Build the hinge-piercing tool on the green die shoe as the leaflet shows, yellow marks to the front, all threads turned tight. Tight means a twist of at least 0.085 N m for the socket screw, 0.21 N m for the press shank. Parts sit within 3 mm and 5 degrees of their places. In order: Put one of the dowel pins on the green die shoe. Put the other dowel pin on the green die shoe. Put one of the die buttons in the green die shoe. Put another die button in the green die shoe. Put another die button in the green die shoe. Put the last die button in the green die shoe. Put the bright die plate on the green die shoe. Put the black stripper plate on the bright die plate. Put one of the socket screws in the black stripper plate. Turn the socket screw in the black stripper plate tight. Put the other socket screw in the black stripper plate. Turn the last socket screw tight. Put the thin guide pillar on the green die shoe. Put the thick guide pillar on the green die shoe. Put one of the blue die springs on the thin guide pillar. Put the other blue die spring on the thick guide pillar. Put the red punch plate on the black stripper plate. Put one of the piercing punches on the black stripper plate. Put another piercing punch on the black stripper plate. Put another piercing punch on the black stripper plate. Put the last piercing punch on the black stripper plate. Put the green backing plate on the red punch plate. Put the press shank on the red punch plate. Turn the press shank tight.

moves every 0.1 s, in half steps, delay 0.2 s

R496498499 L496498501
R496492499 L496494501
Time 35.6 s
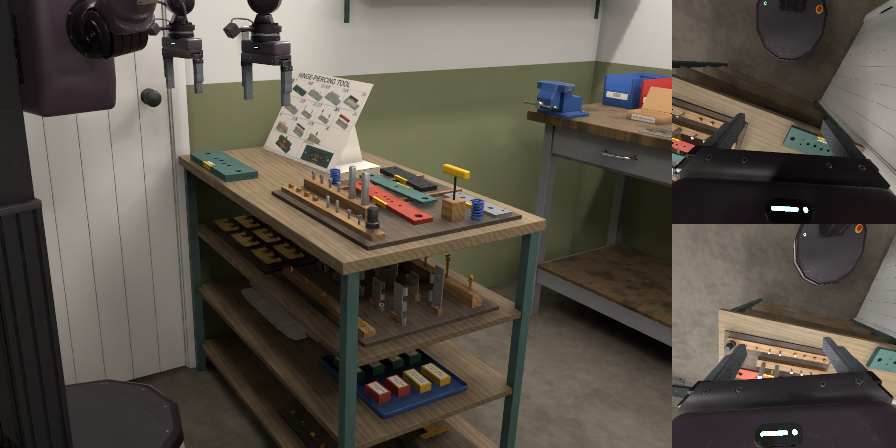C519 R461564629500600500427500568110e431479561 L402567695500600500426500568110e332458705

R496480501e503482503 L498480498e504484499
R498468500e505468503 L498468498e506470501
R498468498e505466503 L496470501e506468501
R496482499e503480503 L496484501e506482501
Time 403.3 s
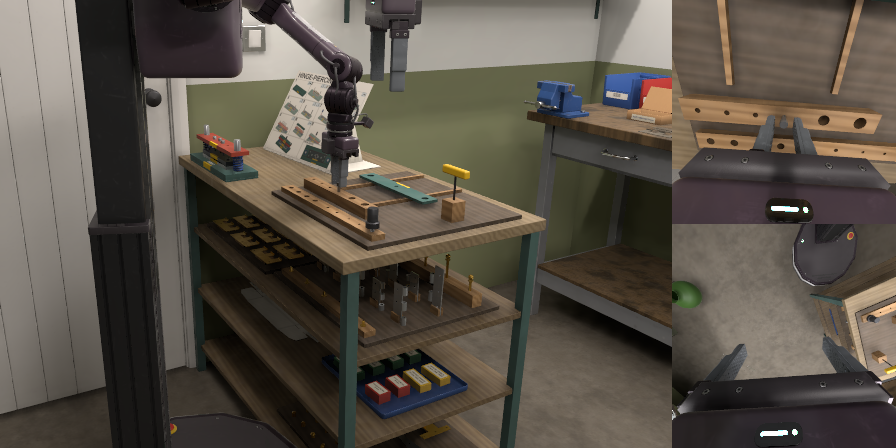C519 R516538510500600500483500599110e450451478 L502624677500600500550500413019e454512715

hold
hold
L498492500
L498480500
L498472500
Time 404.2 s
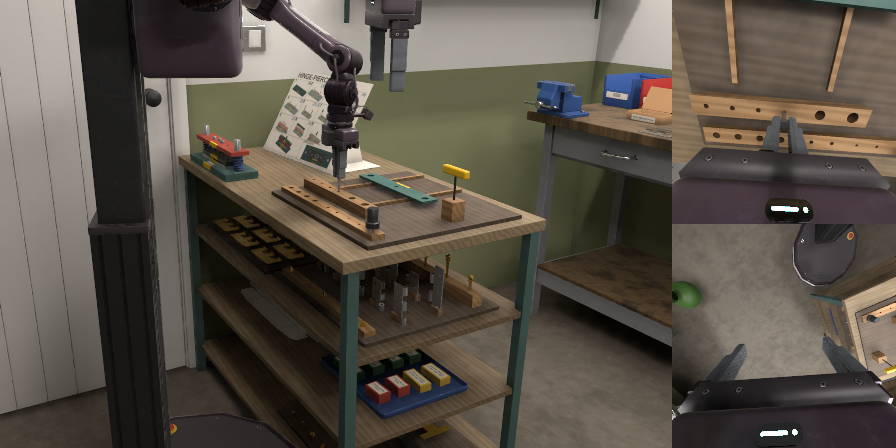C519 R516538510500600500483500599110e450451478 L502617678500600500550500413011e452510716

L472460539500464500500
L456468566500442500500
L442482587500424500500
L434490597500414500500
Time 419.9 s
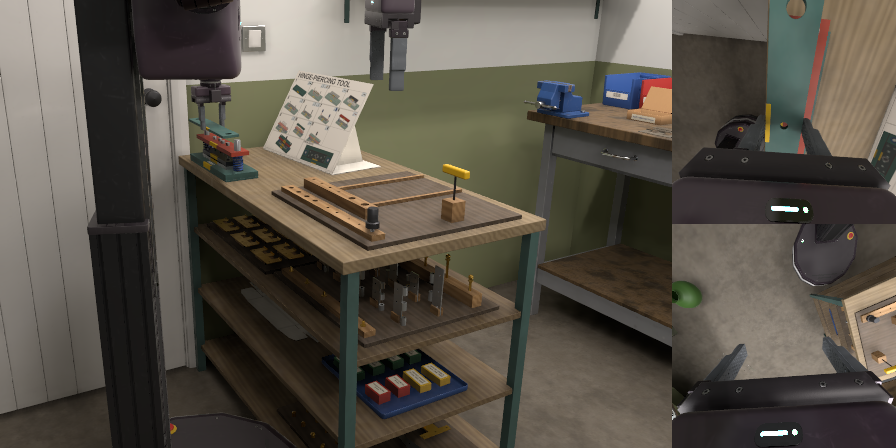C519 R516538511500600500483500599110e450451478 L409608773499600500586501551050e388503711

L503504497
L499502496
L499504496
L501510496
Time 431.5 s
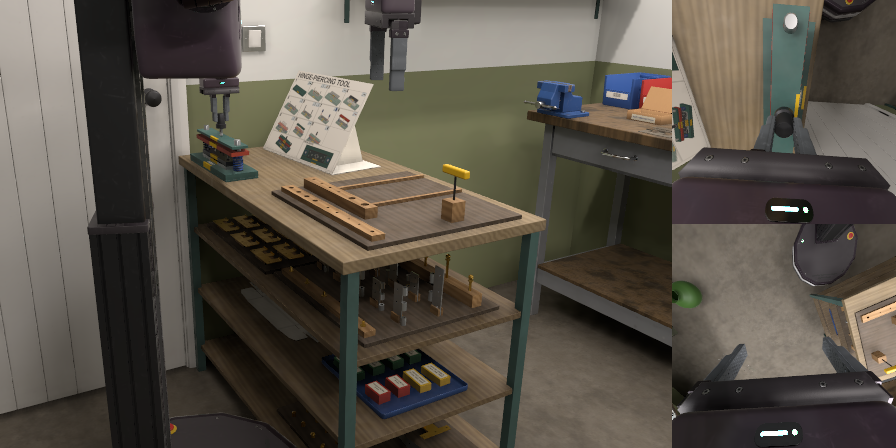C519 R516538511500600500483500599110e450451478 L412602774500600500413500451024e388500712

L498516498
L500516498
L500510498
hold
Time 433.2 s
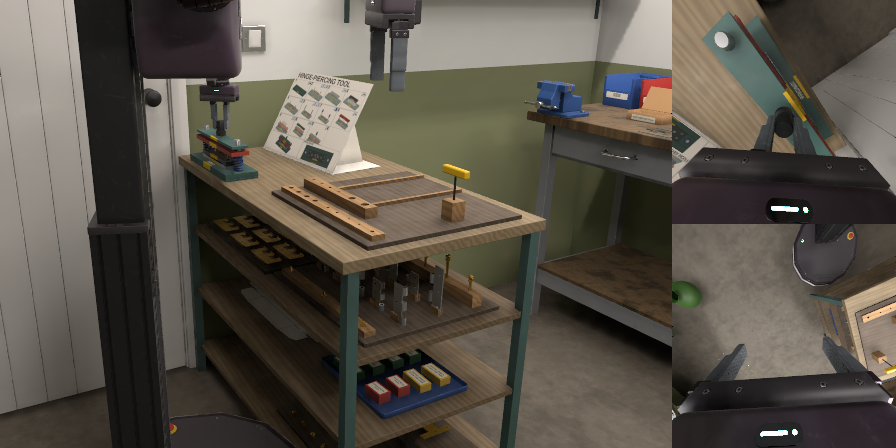C519 R516538511500600500483500599110e450451478 L412607773500600500408500540024e393494714

L496498499500616500500
L496498499500618500500
L496498501500616500500
L494498501500616500500
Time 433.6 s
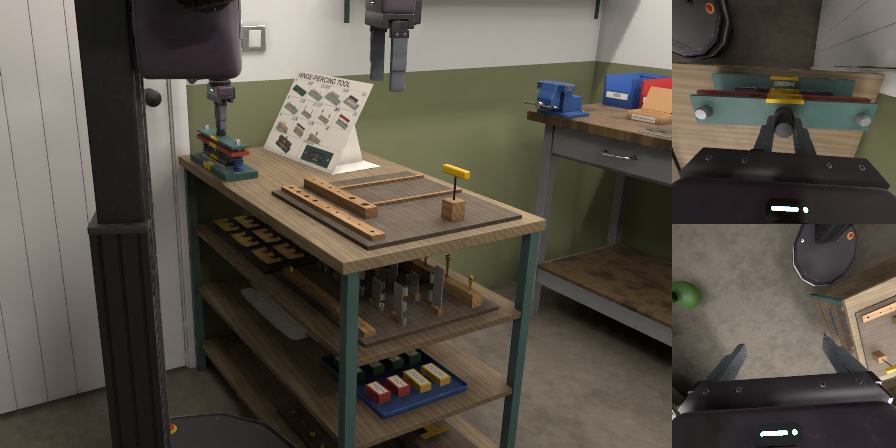C519 R516538511500600500483500599110e450451478 L412607773500600500475500597024e396490715

L494498501500616500500
L494498501500616500500
L494498501500618500500e513488503
L495498503500618500500
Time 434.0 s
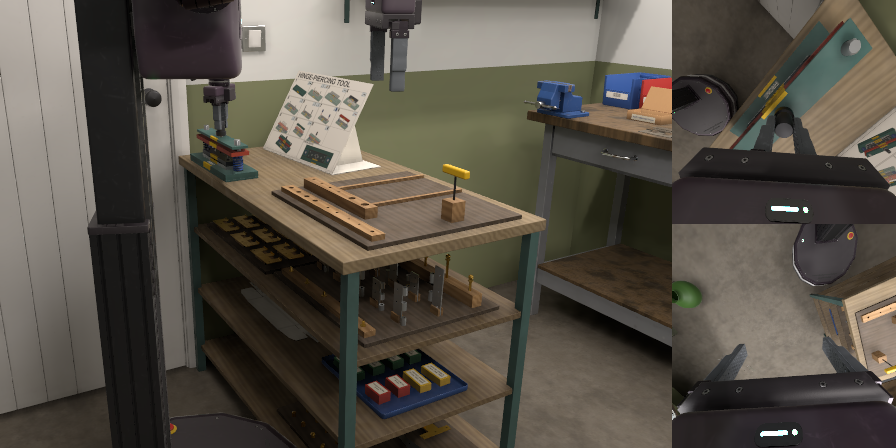C519 R516538510500600500483500599110e450451478 L412607773500600500559500581024e400487716

L495498503500616500500
L495498503502616500500
L497498503502616500500
L497498503500616500500
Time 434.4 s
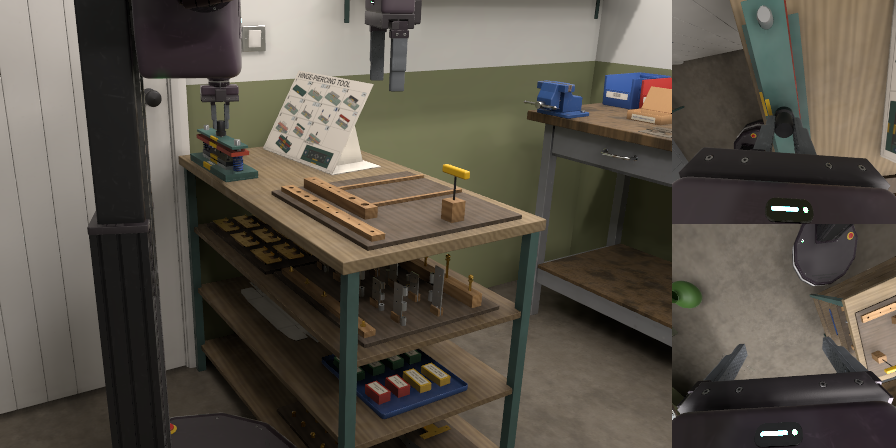C519 R516538510500600500483500599110e450451478 L412607773500600500600500504024e403484717

L497498503500618500500e515494503
L497498503500618498500
L498498502500616498500
L498498502500616500500
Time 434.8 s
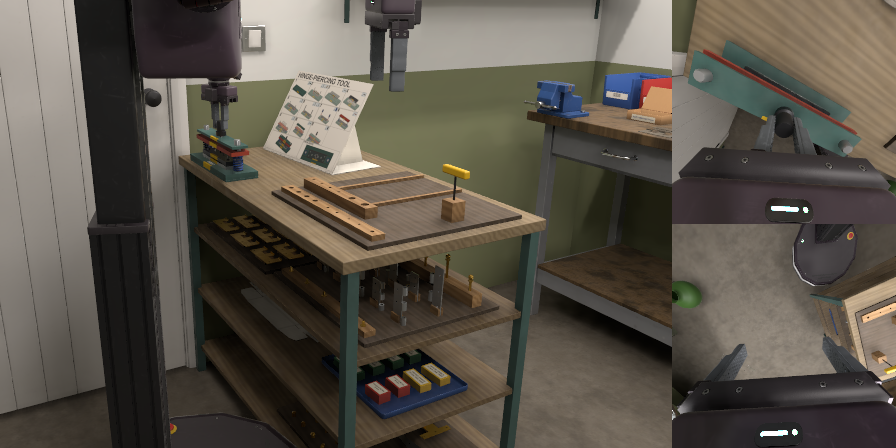C519 R516538511500600500483500599110e450451478 L412607773500600500565500424024e407482718

L498500502500608500510
L498500500500568498507
hold
hold
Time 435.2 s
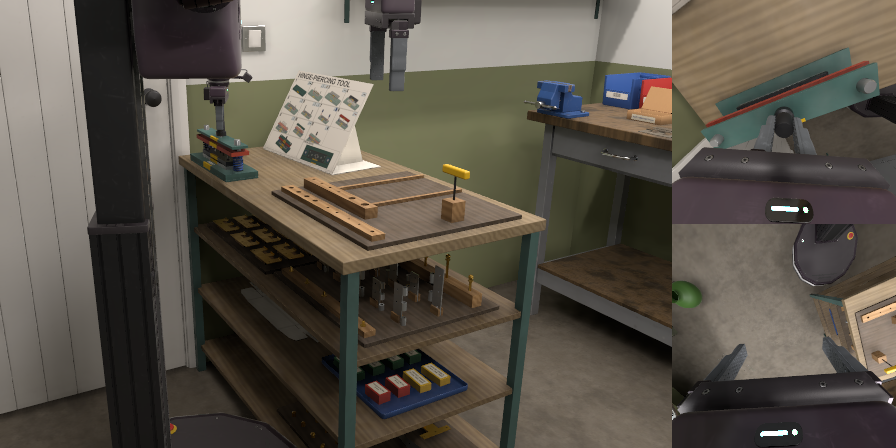C519 R516538511500600500483500599110e450451478 L412607773500600500490500401024e411481718

L498500500500500500500
hold
hold
hold
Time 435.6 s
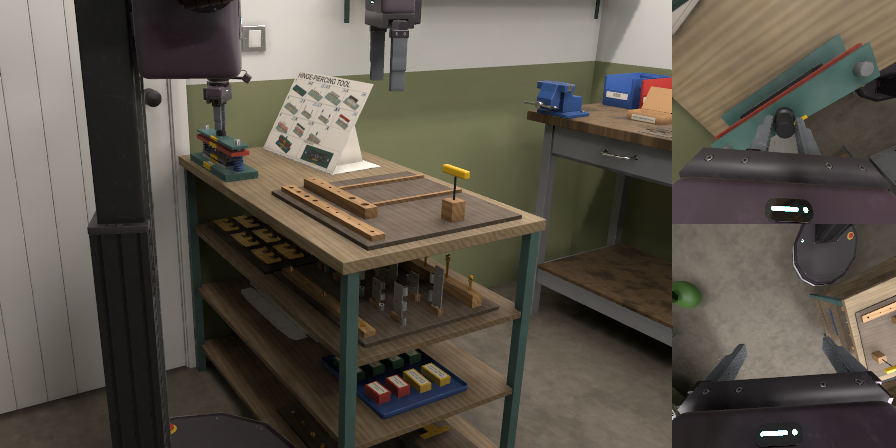C519 R516538511500600500483500599110e450451478 L412607774500600500485500401031e411481718

hold
hold
L498496498
hold
hold
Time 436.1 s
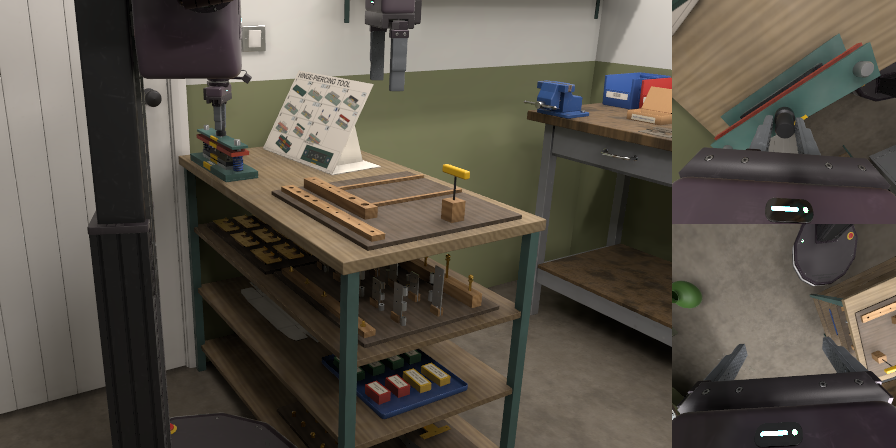C519 R516538511500600500483500599110e450451478 L412607773500600500485500401031e411481718

hold
L498498498500450500500
L498498498500400500500
L500498498502384500500e474508496
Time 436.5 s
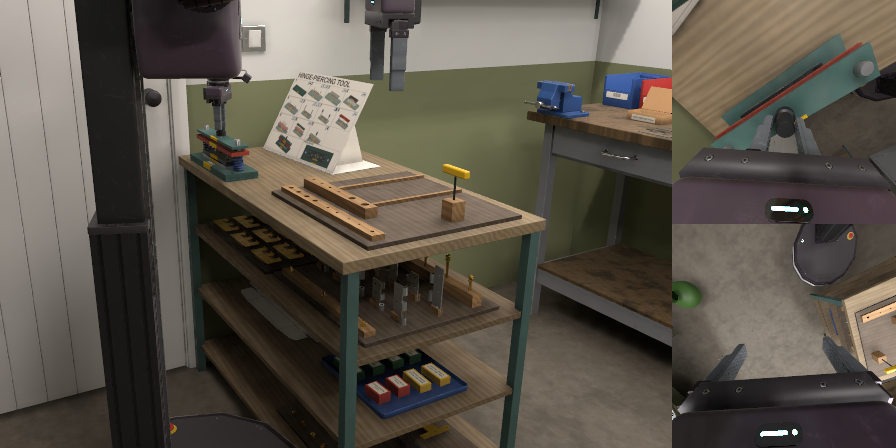C519 R516538511500600500483500599110e450451478 L412607774500600500501500400031e410481718

L500498498502384500500
L499498496500384500500
L497498497500384500500
L500498498500384500500
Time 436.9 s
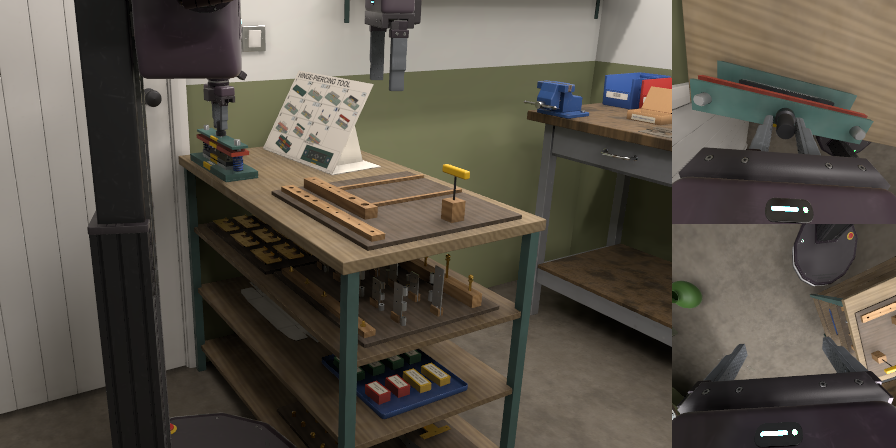C519 R516538511500600500483500599110e450451478 L412607774500600500585500447031e405483717

L498498498500382500500
L498498498500382500500
L498498498500384500500e481516496
L500498498500384500500
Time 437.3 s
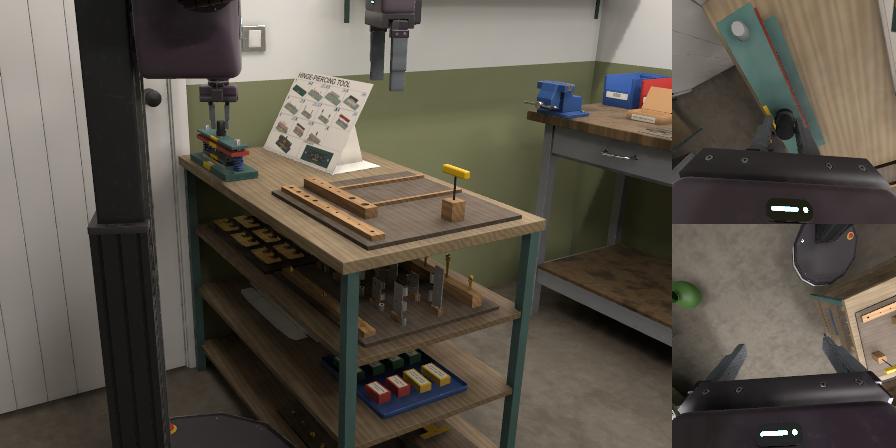C519 R516538511500600500483500599110e450451478 L412607774500600500597500522031e402485717

L500498498500384500500
L497498497500384502500
L499498496500384502500
L500498498500382500500
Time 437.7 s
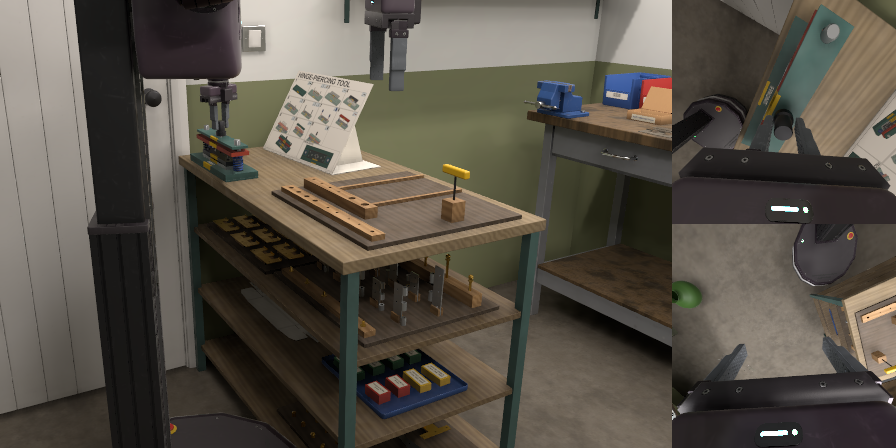C519 R516538511500600500483500599110e450451478 L412607774500600500544500590031e398488716

L498498498500384500500e483522496
L498498498500384500500
L500498498500382500500
L497498497500384500500
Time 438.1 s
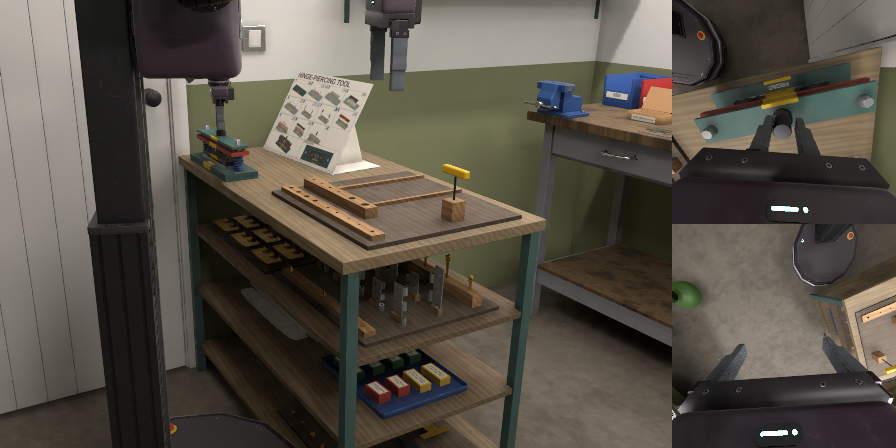C519 R516538511500600500483500599110e450451478 L412607774500600500457500590031e395492715

L500498498500384500500
L500498498500382500500
L500496498502384500500e482524494
L498498498500384500500
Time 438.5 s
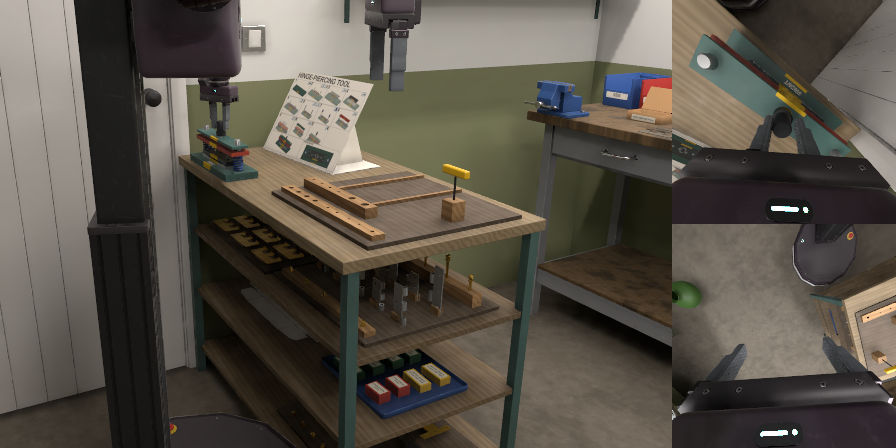C519 R516538511500600500483500599110e450451478 L412607774500600500403500523031e392496714

L498498498500392500469
L497498497500434500500
L499498496500476500500
hold
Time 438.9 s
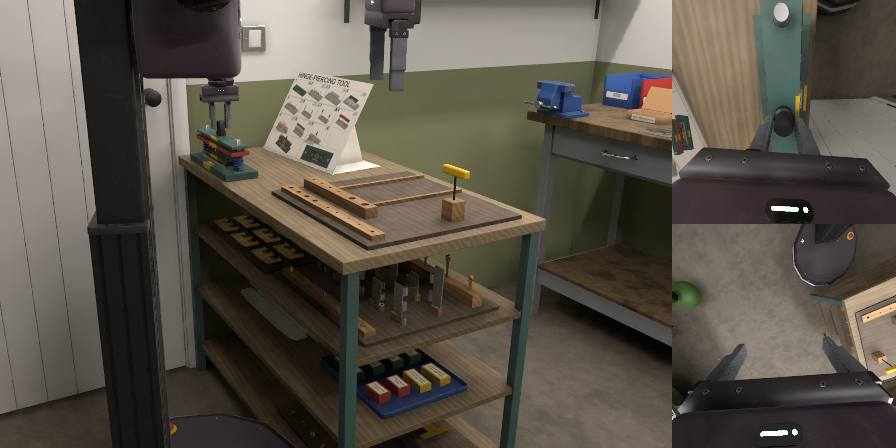C519 R516538511500600500483500599110e450451478 L412607774500600500412500452031e390501713

hold
L498498498
hold
hold
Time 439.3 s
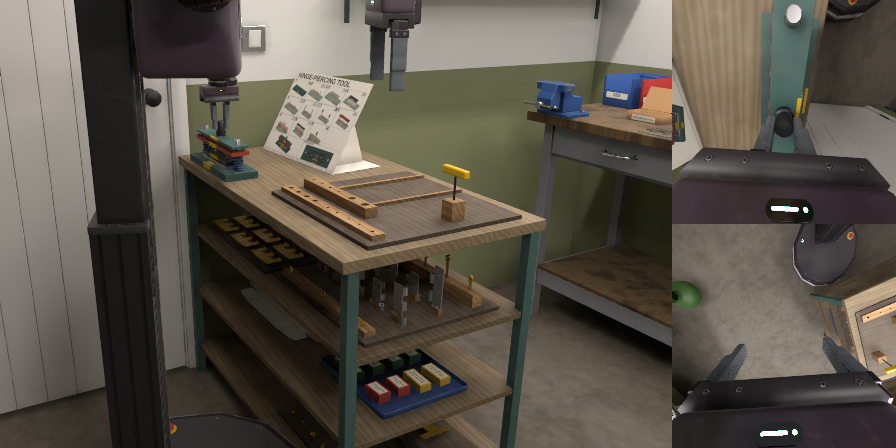C519 R516538511500600500483500599110e450451478 L412607773500600500413500450024e390501713

L498498498500550500500
L498498498500600500500
L498498498500616500500e510482506
L498498498500618500500
L496498499500616500500
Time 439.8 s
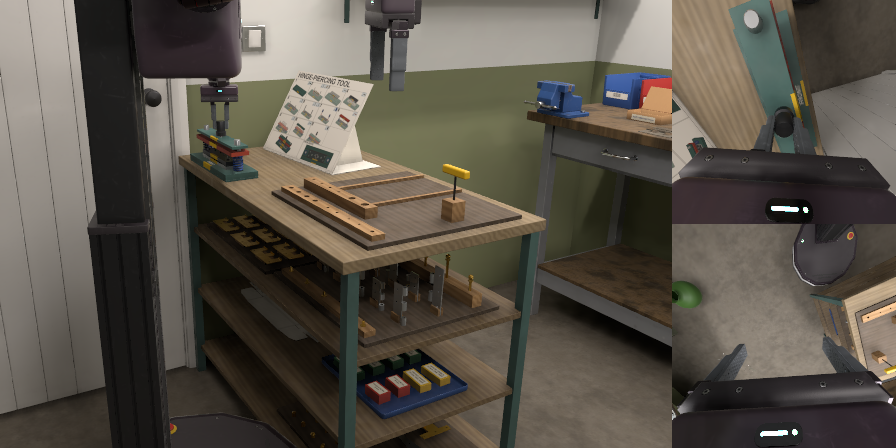C519 R516538511500600500483500599110e450451478 L412607774500600500400500508024e391497714

L496498499500616500500
L494498499500616500500
L494498499500618500500
L494498499500618500500
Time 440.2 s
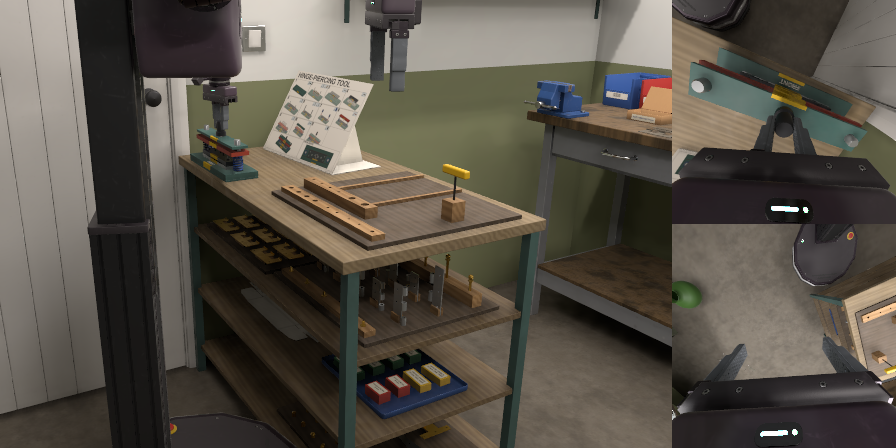C519 R516538511500600500483500599110e450451477 L412607773500600500444500583024e394493715

L494498499500616500500
L492498502500616500500e513486503
L492498502500616500500e513490503
L492498502500616500500e515490505
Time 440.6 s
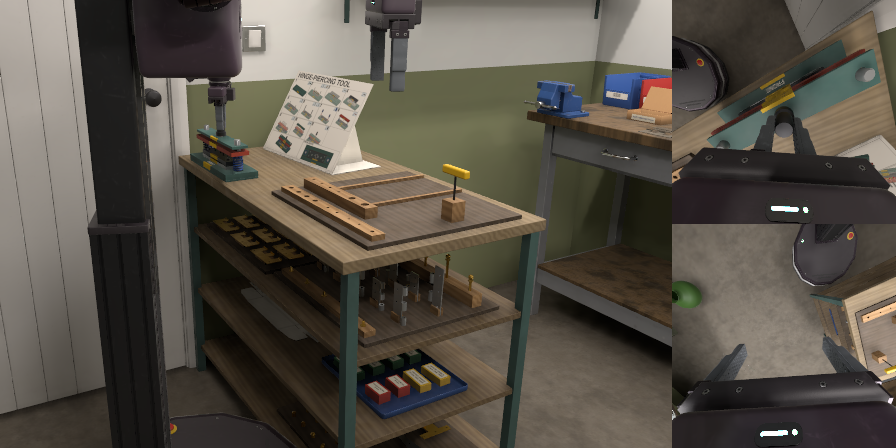C519 R516538510500600500483500599110e450451478 L413607773500600500530500595024e398489716

L493498504500618500500
L493498504500618500500
L493498504502616500500
L495498505502616500500
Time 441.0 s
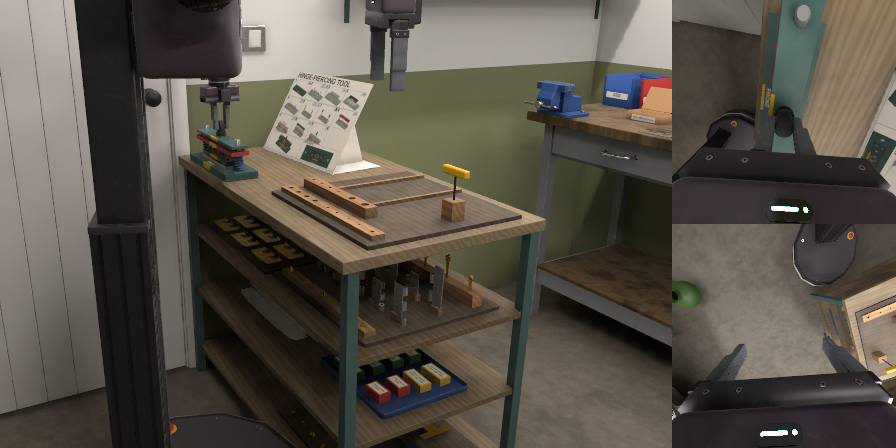C519 R516538510500600500483500599110e450451478 L412607773500600499593500536024e401486717

L495498505502618500500
L495498505502616500500
L495498505502616500500
L497498505502616500500e513492501
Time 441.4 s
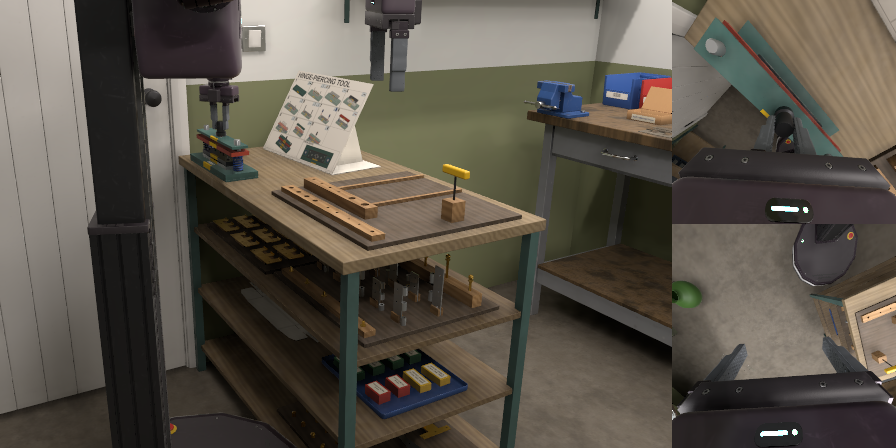C519 R516538510500600500483500599110e450451478 L412607773500600499587500450024e405483718

L497498505502616498500
L497498503500618498500
L498498502500610500510
L498498502500568500507
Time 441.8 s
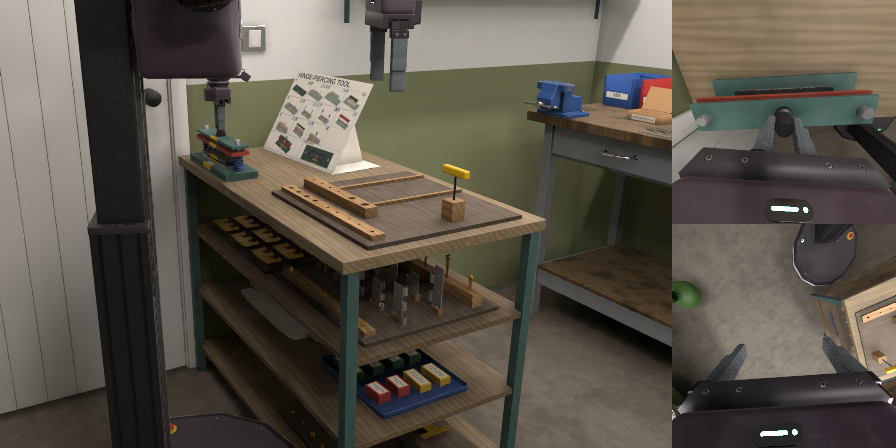C519 R516538511500600500483500599110e450451478 L412607773500600500515500401024e409482718

L498498500
hold
L498498498500500498500
L500498498
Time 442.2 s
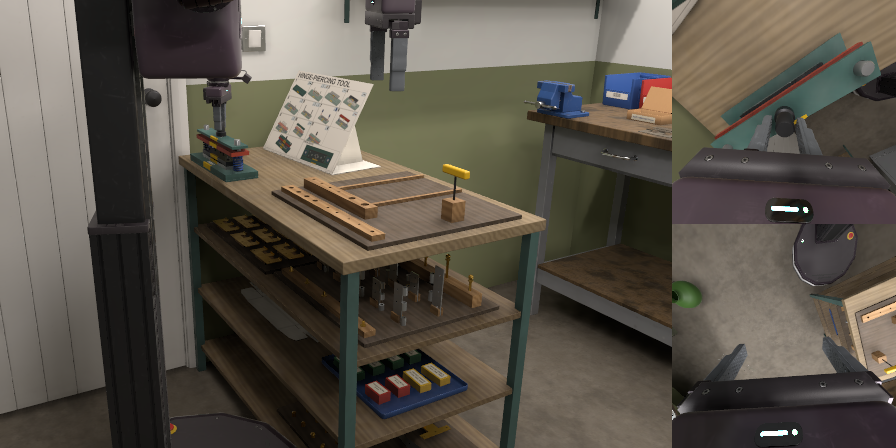C519 R516538511500600500483500599110e450451478 L412607774499600500485500401032e411481718

hold
hold
hold
hold
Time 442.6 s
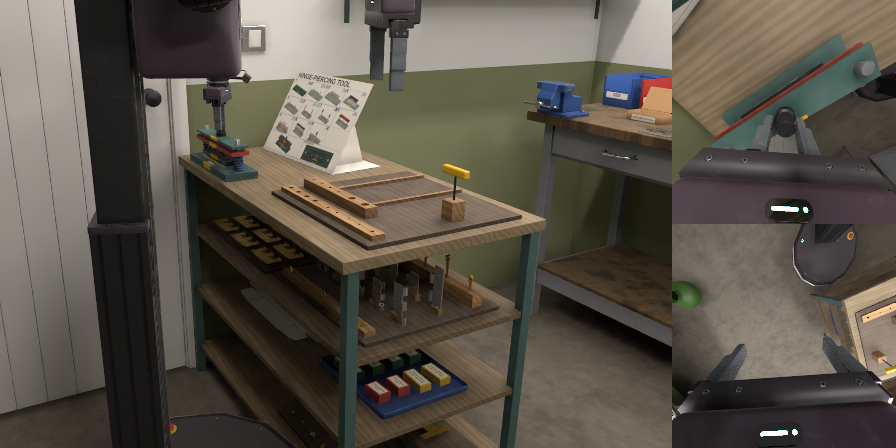C519 R516538511500600500483500599110e450451478 L412607774500600500485500401031e411481718

hold
L498498498500450500500
L498498498500400500500
L500498498500384500500
L499498496500384500500e476508495
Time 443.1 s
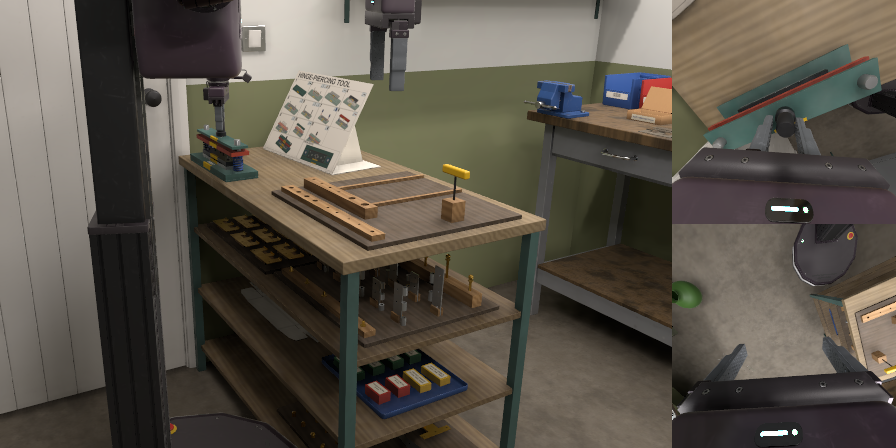C519 R516538511500600500483500599110e450451478 L412607774500600500522500403031e409482718

L499498496500384502500
L498498498500384502500
L498498498500382500500
L500498498502382500500
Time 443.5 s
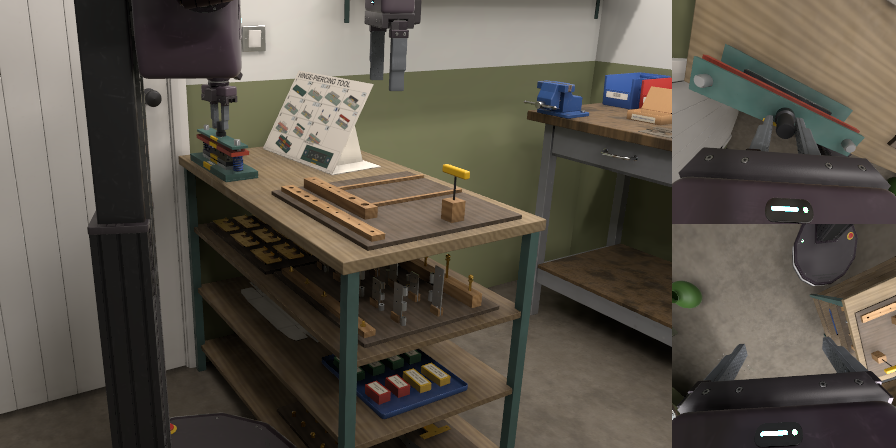C519 R516538511500600500483500599110e450451478 L412607774500600500590500456031e405484717

L498498498502384500500
L497498497500384500500e481516496
L498498498500384500500
L500498498500384500500
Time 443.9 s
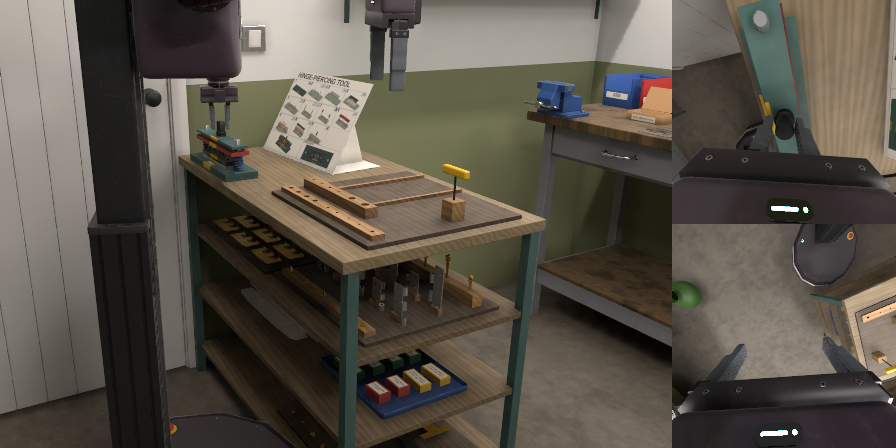C519 R516538511500600500483500599110e450451478 L412607774500600500590500543031e401486716

L499498496500384500500
L500498498500384500500
L500498498500382500500
L498498498500382500500e483522496
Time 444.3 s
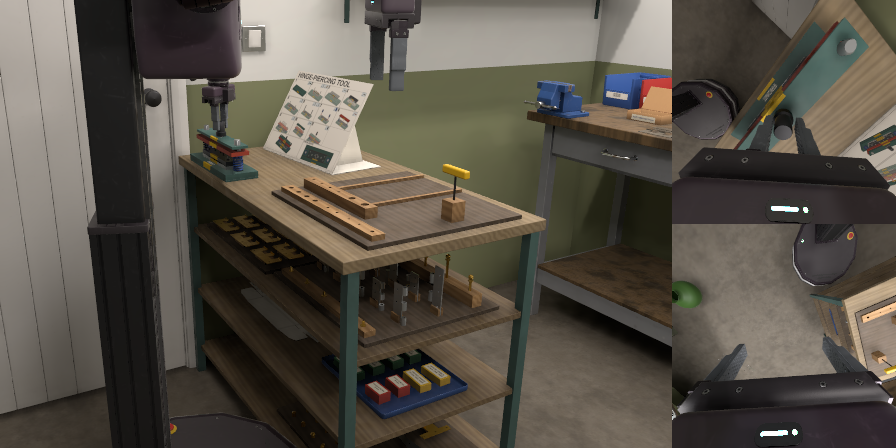C519 R516538511500600500483500599110e450451478 L412607774500600500523500597031e397489716

L498498498500384500500
L500498498500384500500
L497498497500382500500
L500498498500382500500
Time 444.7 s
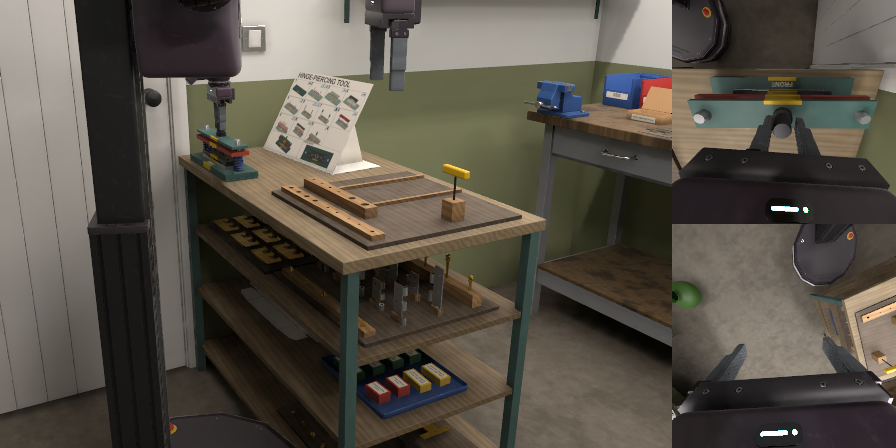C519 R516538511500600500483500599110e450451478 L412607774500600500438500579031e394493715

L500498498500384500500
L500498498500384500500e488526494
L498498498500384500500
L498496498500392500469
